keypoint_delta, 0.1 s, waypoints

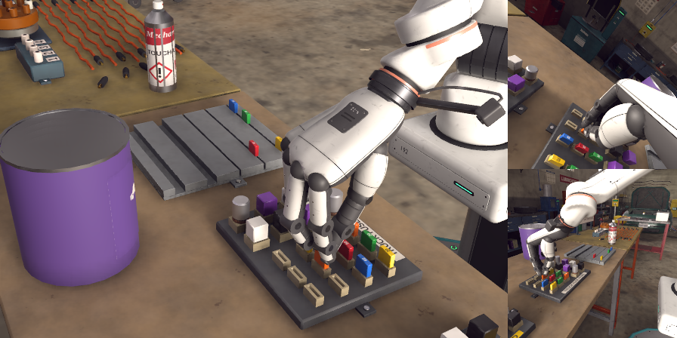R 101 485 620, -7 100 -4, -86 -8 -50, 0, tips 21 61 176, 33 71 178, 8 70 173, -14 57 86, -30 57 78. Base. Camera 532, 1 52 85, 100 -2 0

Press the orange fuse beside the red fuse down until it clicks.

R499518503508501506500501501t503526489i497489495m500493499r500501496l500501497 B501500500
